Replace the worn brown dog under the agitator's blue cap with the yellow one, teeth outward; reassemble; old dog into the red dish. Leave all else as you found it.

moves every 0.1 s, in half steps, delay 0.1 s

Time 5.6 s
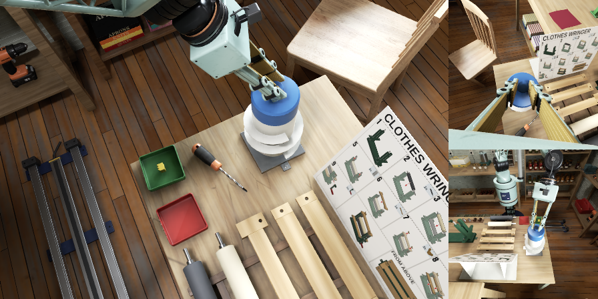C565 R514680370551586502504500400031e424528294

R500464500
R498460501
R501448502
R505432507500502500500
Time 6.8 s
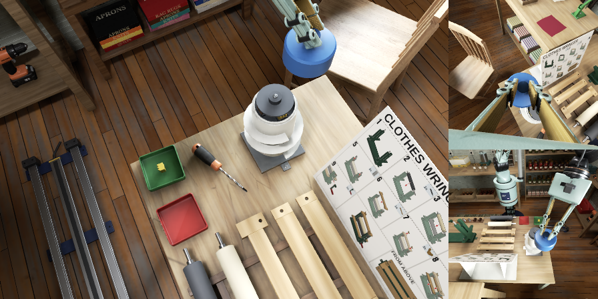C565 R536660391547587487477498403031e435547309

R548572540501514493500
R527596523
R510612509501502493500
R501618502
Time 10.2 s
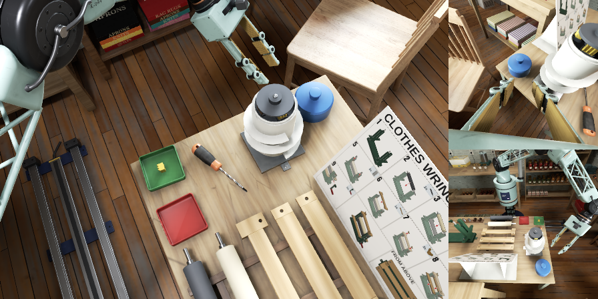C565 R505722412556576467448501415055e422595347

R376506464480526474500
R381512451478524475500
R392514440476520475500
R402518433476516480500
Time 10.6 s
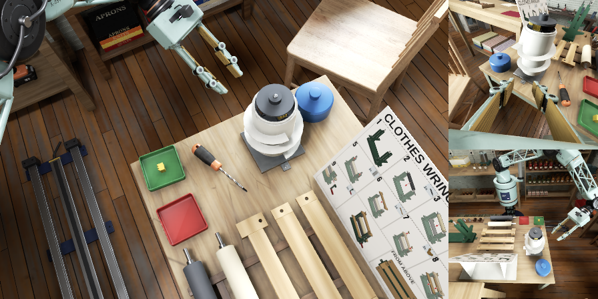C565 R479723403563559450436503423055e404601355

R419528428481512486500
R436532423489508494500
R455536419493506499500
R466538421
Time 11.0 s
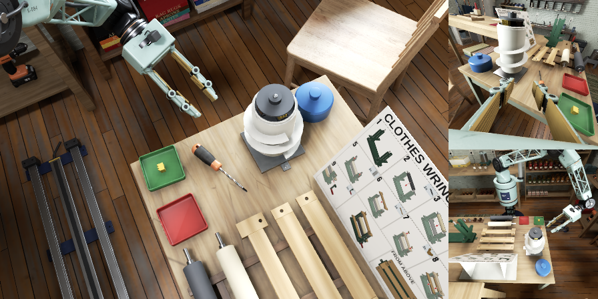C565 R466729389565550443434502425055e396602357

R475540421497504503500
R480538424
R485532439
R488524457
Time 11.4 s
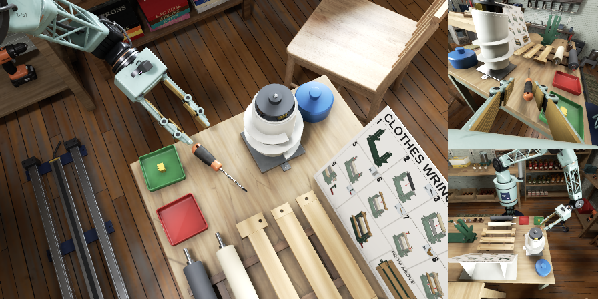C565 R460738372565549443434501425055e394597356

R494512476
R499504492
hold
hold
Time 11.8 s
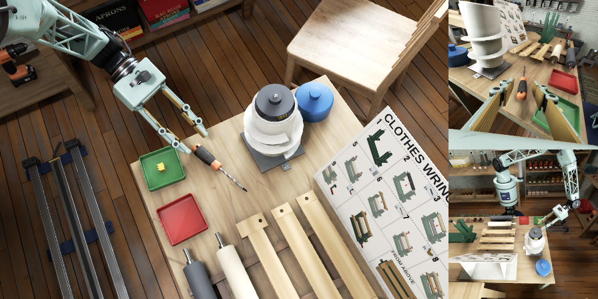C565 R459739369564550442433500426055e394597356

R511510489497502497487
R517520480492502492500
R525528476492500491500
R523528477492500491500
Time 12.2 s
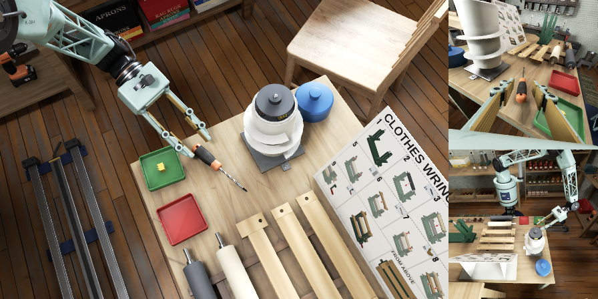C565 R463743365565545439432500427042e396603357

R518528481495500493500
R511528489496500495500
R506522493
R505522496
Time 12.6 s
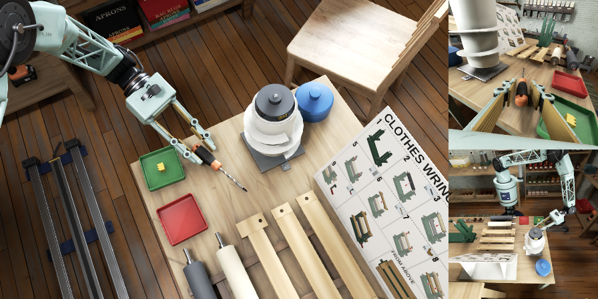C565 R465748362567540437431500427042e398611359

R503514497
hold
hold
R500498500500498500460
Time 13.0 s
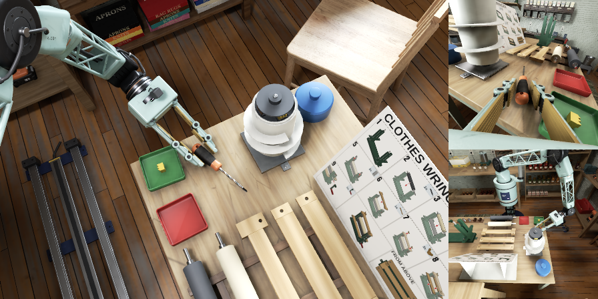C565 R466750362567540438432500427042e398612359

R500500500500498500460
R500500500500500500460
R500500500
R500500500500500500467
